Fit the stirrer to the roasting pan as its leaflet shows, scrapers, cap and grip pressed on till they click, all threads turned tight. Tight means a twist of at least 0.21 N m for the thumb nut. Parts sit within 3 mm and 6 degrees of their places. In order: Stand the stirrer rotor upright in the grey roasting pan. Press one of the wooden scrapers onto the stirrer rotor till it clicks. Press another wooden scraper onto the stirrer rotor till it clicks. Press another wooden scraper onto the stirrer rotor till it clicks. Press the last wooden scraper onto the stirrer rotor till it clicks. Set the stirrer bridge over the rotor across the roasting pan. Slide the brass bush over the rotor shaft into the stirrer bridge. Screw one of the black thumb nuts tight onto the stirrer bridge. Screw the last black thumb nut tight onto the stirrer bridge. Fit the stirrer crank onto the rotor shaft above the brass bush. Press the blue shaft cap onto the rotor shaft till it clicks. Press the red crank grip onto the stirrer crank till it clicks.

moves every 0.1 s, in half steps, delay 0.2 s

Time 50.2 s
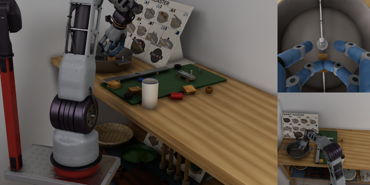C522 R470644715469588537576499565034t518475646i518525647m482505642r482494642e462552609

R500508497
R502502499m500495499r500506498
R502498499r500509496
R500492500r500506497
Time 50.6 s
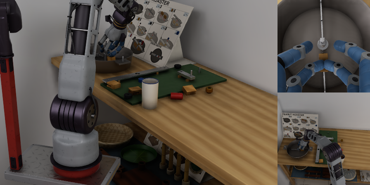C522 R470644714469588537576500565034t518475646i518525647m482506644r482495644e462552608

R500492500r500505497
Rr500504498
hold
hold
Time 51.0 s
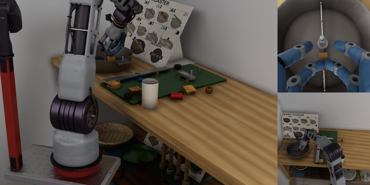C522 R470643714468587537576500565034t518475646i518525647m482507644r482494644e462552608

R500506500
R500514500
R498522501
R497528502m500493497r500506497
R495538504m500488495r500510496
